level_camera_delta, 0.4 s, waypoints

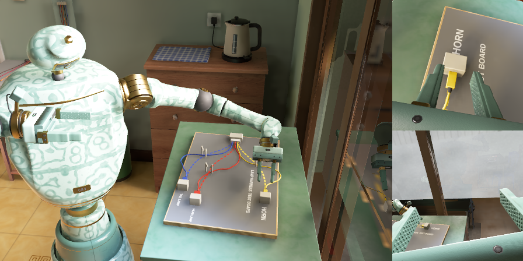R -275 489 836, 100 7 7, 7 -10 -99, 110. L 258 948 1216, -13 65 -75, -98 2 18, 37. Base. Camera 1043, 0 52 86, 100 0 0

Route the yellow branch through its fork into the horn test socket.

R500500500 L467434521500500500500 B500500500
